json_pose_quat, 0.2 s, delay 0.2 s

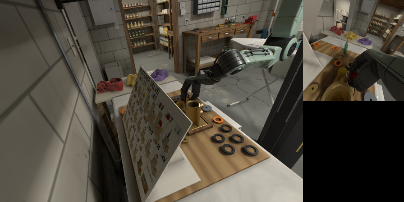R 488 170 86, 32 13 -94, 46 -88 3, 24, tips 17 33 148, 31 73 149, 9 79 150, -13 52 68. Base. Camera 499 752 476, 24 -80 -55, -97 -20 -13
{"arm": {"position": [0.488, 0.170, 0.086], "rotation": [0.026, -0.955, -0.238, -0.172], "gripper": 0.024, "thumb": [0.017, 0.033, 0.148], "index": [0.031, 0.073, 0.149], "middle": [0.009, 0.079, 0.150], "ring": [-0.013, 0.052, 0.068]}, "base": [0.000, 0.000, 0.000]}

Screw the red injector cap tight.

{"arm": {"position": [0.484, 0.167, 0.087], "rotation": [0.026, -0.957, -0.234, -0.172], "gripper": 0.027, "thumb": [0.017, 0.032, 0.147], "index": [0.030, 0.074, 0.148], "middle": [0.010, 0.081, 0.150]}}
